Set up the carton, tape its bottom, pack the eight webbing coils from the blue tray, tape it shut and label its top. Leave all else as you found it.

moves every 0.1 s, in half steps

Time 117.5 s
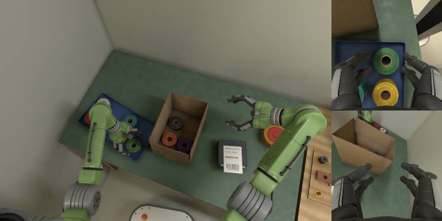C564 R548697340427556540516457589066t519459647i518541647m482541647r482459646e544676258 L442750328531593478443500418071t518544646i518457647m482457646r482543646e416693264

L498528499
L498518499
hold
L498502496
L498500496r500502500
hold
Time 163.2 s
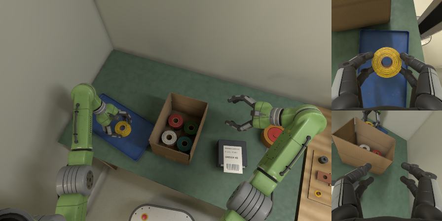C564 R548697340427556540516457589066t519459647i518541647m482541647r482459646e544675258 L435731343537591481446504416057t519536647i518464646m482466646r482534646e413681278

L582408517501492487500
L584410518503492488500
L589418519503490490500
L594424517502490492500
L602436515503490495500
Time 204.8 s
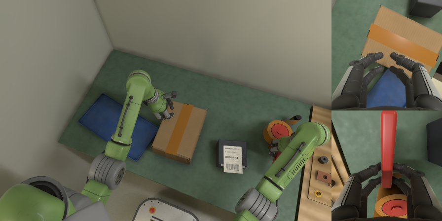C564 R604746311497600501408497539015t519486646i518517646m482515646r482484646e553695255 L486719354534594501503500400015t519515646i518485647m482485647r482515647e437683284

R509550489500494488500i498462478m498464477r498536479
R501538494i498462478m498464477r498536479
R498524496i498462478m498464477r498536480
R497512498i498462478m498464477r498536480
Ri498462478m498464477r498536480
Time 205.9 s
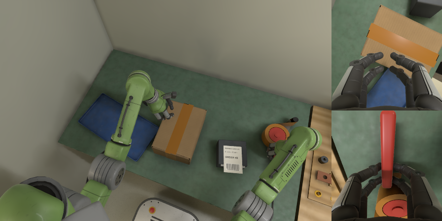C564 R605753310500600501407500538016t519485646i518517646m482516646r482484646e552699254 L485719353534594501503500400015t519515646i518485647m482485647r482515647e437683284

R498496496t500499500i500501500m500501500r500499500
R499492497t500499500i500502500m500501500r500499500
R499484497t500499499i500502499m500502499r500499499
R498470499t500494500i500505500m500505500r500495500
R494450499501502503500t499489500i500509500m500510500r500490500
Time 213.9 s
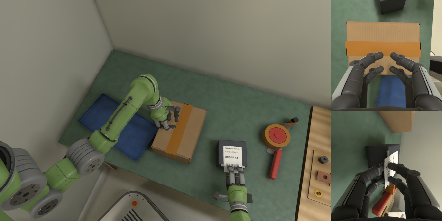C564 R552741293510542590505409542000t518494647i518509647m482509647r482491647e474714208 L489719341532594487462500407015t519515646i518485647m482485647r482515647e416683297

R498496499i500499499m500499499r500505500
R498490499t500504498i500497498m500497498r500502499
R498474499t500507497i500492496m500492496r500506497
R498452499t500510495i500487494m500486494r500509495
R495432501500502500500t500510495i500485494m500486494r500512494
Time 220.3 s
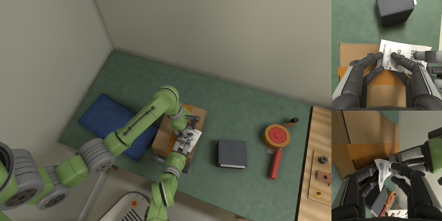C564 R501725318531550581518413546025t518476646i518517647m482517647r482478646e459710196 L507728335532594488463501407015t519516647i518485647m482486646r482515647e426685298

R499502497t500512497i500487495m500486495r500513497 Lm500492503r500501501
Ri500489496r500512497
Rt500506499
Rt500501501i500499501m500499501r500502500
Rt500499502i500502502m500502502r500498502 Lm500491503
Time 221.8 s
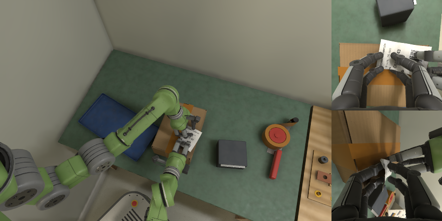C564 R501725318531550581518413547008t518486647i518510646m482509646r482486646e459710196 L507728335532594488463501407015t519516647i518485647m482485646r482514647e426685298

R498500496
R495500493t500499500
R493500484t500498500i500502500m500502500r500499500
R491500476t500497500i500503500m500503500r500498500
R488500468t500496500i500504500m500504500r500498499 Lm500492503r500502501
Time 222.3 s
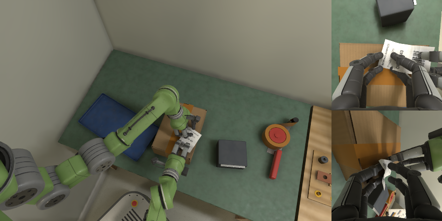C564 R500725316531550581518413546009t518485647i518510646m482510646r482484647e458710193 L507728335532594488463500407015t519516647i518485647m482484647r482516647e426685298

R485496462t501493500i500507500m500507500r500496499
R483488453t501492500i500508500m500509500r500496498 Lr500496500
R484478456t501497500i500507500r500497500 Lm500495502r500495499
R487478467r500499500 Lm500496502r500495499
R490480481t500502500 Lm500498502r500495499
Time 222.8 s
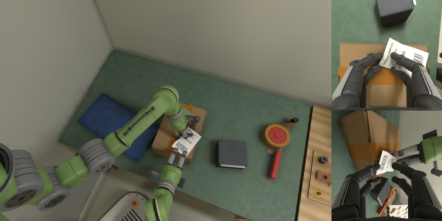C564 R496722305531550581518413546025t518478647i518520646m482520646r482479646e455707183 L507728335532594488463501407015t519516647i518484647m482481648r482517647e426685298

R495488493 L497516501r500495499
Li500501500m500498501
R500500500 Lm500498501r500496499
Lm500498501r500496499
Li500502499m500499501
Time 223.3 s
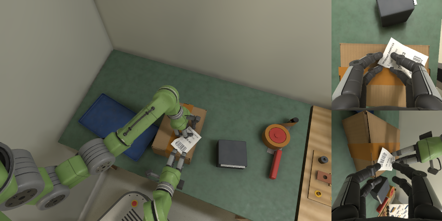C564 R496720304531550581518413547025t518480647i518520646m482520646r482479646e455707182 L507728335532594488463501407016t519516647i518484647m482483647r482515647e426685298

Li500503499
Lm500500501
Li500501500m500500501
Rt500498500i500502500m500502500r500498500 Lt500501500i500499500m500499501r500501500
R503490495t500492500i500508500m500508500r500493500 L495506497t500504500i500494500m500495501r500506500
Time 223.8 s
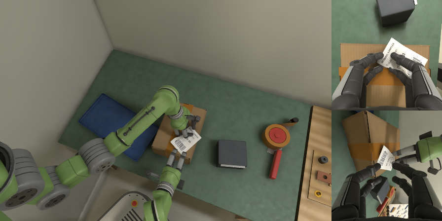C564 R496720304531550581518413547025t518479647i518521646m482521646r482479646e455707182 L507729335532594488463501407015t519516647i518485647m482483647r482513646e426686298

R506478490t500490500i500510500m500510500r500491500 L496496495m500494501r500507500
R508470486 L495486485500500507500m500494501r500507500
R509466484 L493476473504500514500i500498500m500495501r500505500
R509468484 L490482453509500524500m500500499r500504500
R505478487 L488494436513500530500m500502499
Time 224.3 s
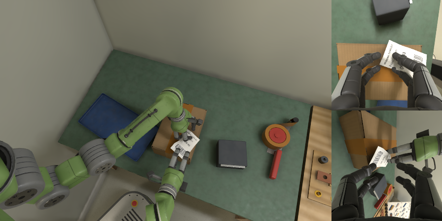C564 R498713301531550581518414547045t518470647i518530647m482530646r482470646e453705181 L506726330523597491463500407024t519519647i518479647m482477648r482521646e428682296

R505484491 L489504431513500533500i500501500
R504486493 L490508437512500532500
R502490497 L493516457508500523500m500501500r500499500
R499496497 L494522478505500512500
R498498499 L495524493
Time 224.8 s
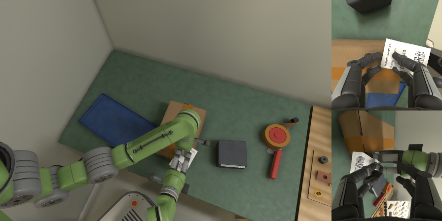C564 R499710299531550581518413547045t518469647i518530647m482530646r482470646e453704181 L503729317500600500463500407023t519519647i518480646m482480647r482522646e432679289

L497520498r500498501
L497516498t500501500
Lr500498500
Lt500502501r500498500
Lt499503501
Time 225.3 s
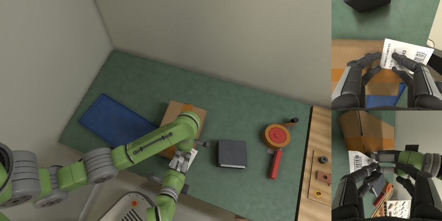C564 R499710299531550581518413547044t518469647i518530646m482530646r482470646e452704181 L503730317500600500463500407022t519518646i518480646m482479647r482521647e432680289

Lm500501500
Lt499504501r500498500
Ri500502500 Lt500506501i500498500m500499500r500499500
Ri500502501 L498508499t500513501i500492500m500493500r500506500
L498496499t500518501i500488500m500488500r500511500
R500498500 L500474504498500499500t500518501i500487500m500487500r500513500
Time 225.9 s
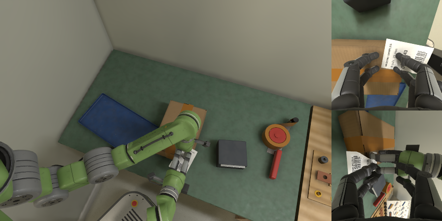C564 R499710299531550581518413547045t518469647i518530647m482530646r482470646e452704181 L503730317500600500463500407036t518527646i518475646m482475647r482525647e432679289

R502496497 L501448510499500495500t500513500i500493500m500493500r500511500
R507488492 L507426527496500486500t500499500i500498500m500499500
R514478487i500499499 L512416548493500480500t500494500i500501500
R520472486 L518414566491500476500t500493500m500502500r500501500
R522470485 L521416572490500473500t500496500i500501500r500499500
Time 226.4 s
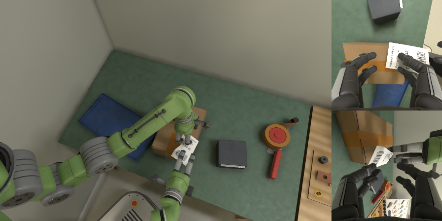C564 R503706297531550581518413547045t518469647i518530646m482530646r482470646e451704183 L507710328515599494463500407047t518532647i518469646m482469647r482535647e433671295

R518476489 L516434560491500479500r500498500
R513482494 L509456540495500485500
R506492494 L504478516498500492500r500497500
L501490503r500497500
R498498496 Lr500497500
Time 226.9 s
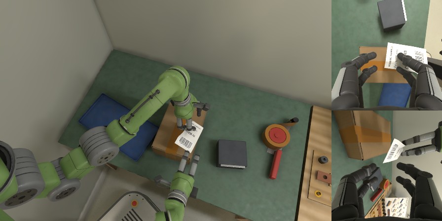C564 R506703295531550581518413547045t518469647i518530646m482530646r482470646e450703184 L510702335524597490463500407046t518531647i518469646m482469647r482532647e434666301

L498498499
Lr500498500
hold
hold
hold
hold
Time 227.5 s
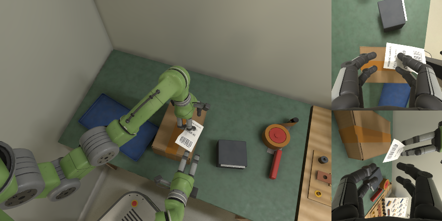C564 R506703296531550581518414547045t518469647i518530646m482530646r482470646e450703184 L510702335524597490463500407046t518531647i518469646m482469647r482530647e434666301

R494502503505502503500
R489506507512506507500
R482512515523510513500
R475514520530514520500 Lr500500499
R473516524534516522500
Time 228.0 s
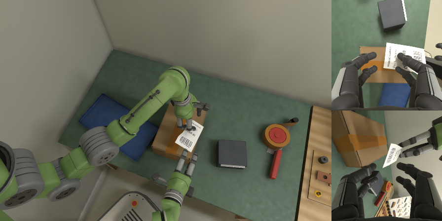C564 R503705299532541585529410532045t518469647i518530646m482530646r482470646e450704180 L510702335524597490463500407046t518531647i518469646m482469647r482530647e434666301

R474516525534518522500
R477516524532516521500 Lr500501500
R479514525528512516500
R491506527519508511500
R503502527 Lr500501501
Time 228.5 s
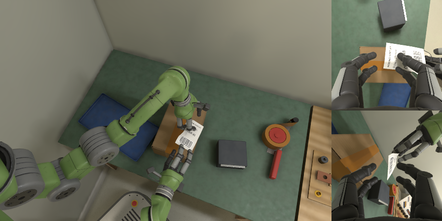C564 R498708305538525589546411506045t518469647i518530646m482530646r482470646e454707177 L510702335524597490463500407046t518531647i518469646m482469647r482530646e434666301

R513496526
R514496524500500500500
R511496520
R506498513
hold
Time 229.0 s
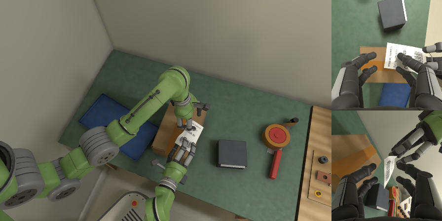C564 R502708312538524589547412503045t518469647i518530646m482530646r482470646e455709184 L510702335524597490463500407046t518531647i518469646m482469647r482531647e434666301

R500498500
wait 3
Lr500499500
R497500498
hold
hold
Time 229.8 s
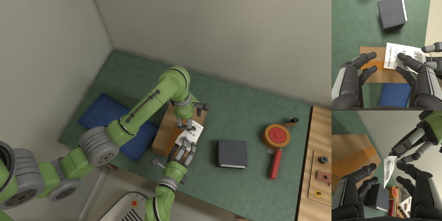C564 R502708312538524589547412504045t518469647i518530646m482530646r482470646e455709184 L510702335524597490463500407046t518531647i518469646m482469647r482530647e434666301

hold
Rt500505500i500496500m500495500r500504500
hold
Rt500505500i500496500r500504500 Lr500500499
Rt500505500i500496500m500496500r500504500
Rt500505500i500496500m500496500r500504500
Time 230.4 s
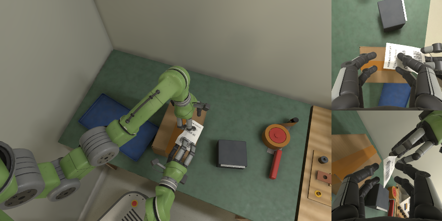C564 R502708312538524589547412504033t518476647i518526646m482525646r482475646e455709184 L510702335524597490463500407046t518531647i518469646m482469647r482530646e434666301

Rt500505500i500496500m500496500r500504500
Rt500505500i500496500m500496500r500504500
Rt500505500i500496500m500496500r500504500
Rt500505500i500496500m500496500r500504500 Lr500501501
Rt500505500i500496500m500496500r500504500
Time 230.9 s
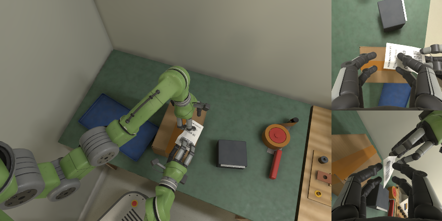C564 R502708312538524589547412504020t518484647i518520646m482519646r482481646e455709184 L510702335524597490463500407046t518531647i518469646m482469647r482531646e434666301

Rt500505500i500496500m500496500r500504500
Rt500505500i500496500m500496500r500504500
Rt500505500i500496500m500496500r500504500 Lr500499500
Rt500505500i500496500m500496500r500504500
Rt500505500i500496500m500496500r500504500
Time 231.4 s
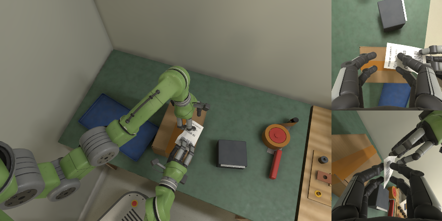C564 R502708312538524589547412504006t518492647i518514646m482514646r482486646e455709184 L510702335524597490463500407046t518531647i518469646m482469647r482531647e434666301

Rt500505500i500496500m500496500r500504500
Ri500496500m500496500r500504500
Ri500496500m500496500r500504500
Ri500496500m500496500r500504500
Ri500501500m500496500r500504500
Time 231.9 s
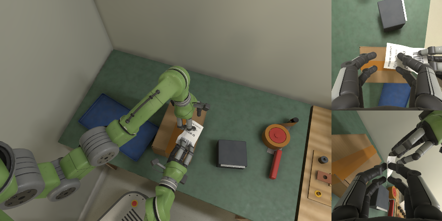C564 R502708312538524589547412504000t518495647i518510647m482508646r482492646e455709184 L510702335524597490463500407046t518531647i518469646m482469647r482531647e434666301

Ri500501500m500495500r500504500
Rt500503498i500495498m500497498r500503498
Rt500508496i500487495m500490495r500510495
Rt500513493i500480491m500483490r500517490 L496498500
Rt500514493i500480490m500482490r500518490 L493498500
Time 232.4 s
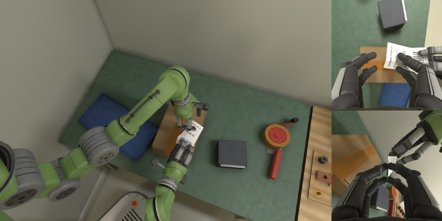C564 R502708312538524589547412504000t518497646i518509646m482506646r482494645e455709184 L509702335524597490463500407046t518531647i518469646m482469647r482531647e434666301

Ri500481491r500517491 L489498503r500499499
L484498507
L480498511
Rm500483492r500516492 L480500511
L480500511r500501501
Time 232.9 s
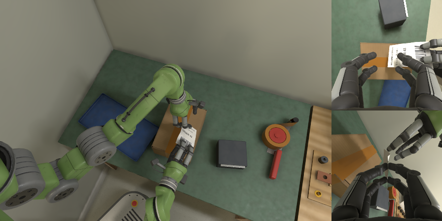C564 R502708312538524589547412504000t518498646i518509646m482506645r482494645e455709184 L506702338524597490463500407046t518531647i518469646m482469647r482530646e431667301

Ri500481491m500484492 L477498512
L471500514
L467500518
L464498519
L461498519
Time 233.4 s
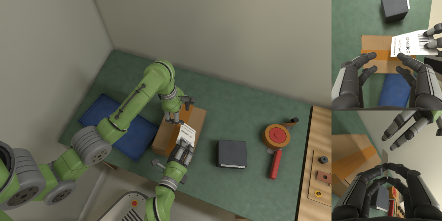C564 R502708312538524589547412504000t518497646i518508646m482505645r482494645e455709184 L498702343524597490463500407046t518531647i518469646m482469647r482531647e427667302

L466498515
L474500513
L485500505
hold
L498498499
hold
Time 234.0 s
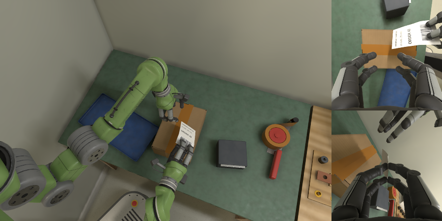C564 R502708312538524589547412504000t518497646i518508646m482505645r482494645e455709184 L493702345524597490463500407046t518531647i518469646m482469647r482531647e424667302

hold
R497500501498498496500 L498500496t500494500i500505500m500506500r500494500
R499502506493496492500 L499500495499500497500t500489500i500511500m500511500r500488500
R498506515485492487500 L498502492t500488500i500512500m500512500r500487500
R500510521480490482500 L497504489499500495500t500489500i500512500m500511500r500489500
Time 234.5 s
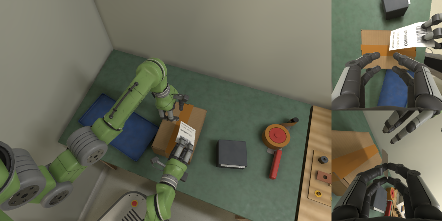C564 R502709314536528589540409512000t518497646i518508646m482505645r482494645e456709186 L493702344525596490463500407025t518520647i518479647m482479647r482520647e424668302

R500514523475488479500 L496504486497500494500t500493498i500510497m500510497r500490497
R499514525474488478500 L495504488497500494500t500498500i500501500m500502500r500497500
R499512525475488476500i500481490r500515493 L495504488499500495500t500497499i500503499m500504499r500495499
R499512522477488480500 L495504488499500495500t500489496i500514495m500515494r500485494
R500508516483490486500 L497504489499500495500t500500501i500500501m500500501r500501501
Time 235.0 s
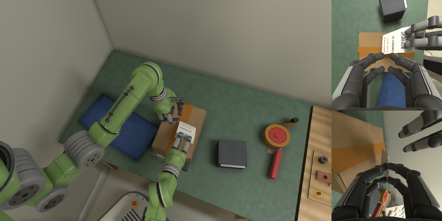C564 R502713321534540585520409535000t518497646i518508646m482505645r482494645e459709196 L493704341531594488463500407003t518510644i518491644m482492643r482507644e420670299

R499506509488494489500 L498502492i500498502
Lr500508503
hold
Re503516511 Lm500499500e514544515
Re503516511
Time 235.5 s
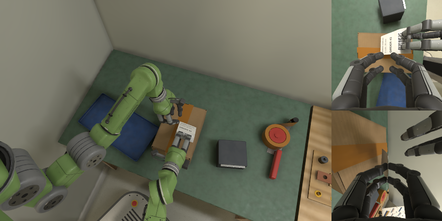C564 R502714322534542584516409539000t518497646i518508646m482505645r482494645e460710198 L493704341532594488463501407014t518515647i518485647m482485647r482515647e421674300

R500498500
hold
hold
hold
L498498496
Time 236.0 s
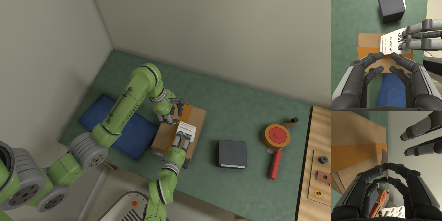C564 R502713322534542584516409539000t518497646i518508646m482505645r482494645e460711198 L493704341532594488463500407014t518515647i518485647m482485647r482515647e421677300

R499500497t500513493i500480490m500485493 L498498496
R499500497
hold
hold
R499506497500506500500 L506504494
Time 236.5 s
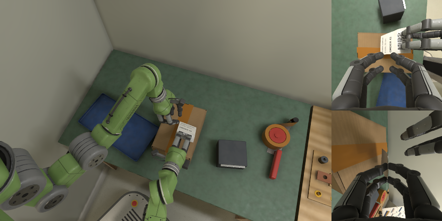C564 R502714322534542584516409539000t518497646i518508646m482505646r482494645e460711198 L493704340532594488463500407014t518515647i518485647m482485647r482515647e421677300

R498514496500512500500 L515512490
R496526495497516501500 L526522487
R497532494497516501500 L534530485
R496532491496510502500 L537536484
R494528487495504504500 L535536483
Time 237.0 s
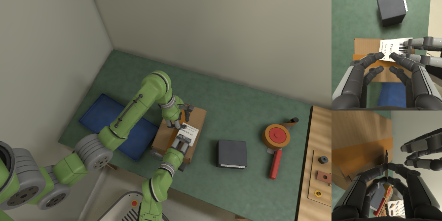C564 R502721320543545579522410539000t518497646i518508646m482505646r482494645e460712197 L501711337531594488463500407014t518515647i518485647m482485647r482515647e425680300

R492526486494502503500 L530538485
R494524487492500502500 L526538487
R495518493494500503500 L518532489
R496510495496500502500 L511522493
L505510496
